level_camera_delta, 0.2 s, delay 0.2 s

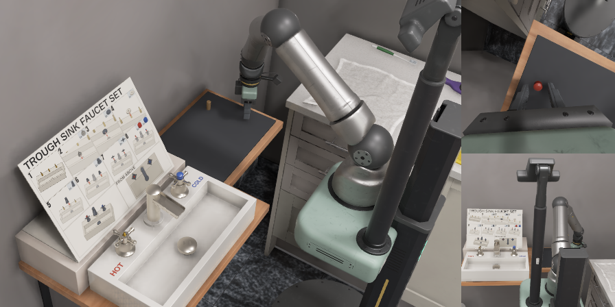R 148 1350 1626, 0 100 0, -3 0 -100, 39. Camera 1382, 5 69 72, 100 -7 0

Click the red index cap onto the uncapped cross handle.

R500509500
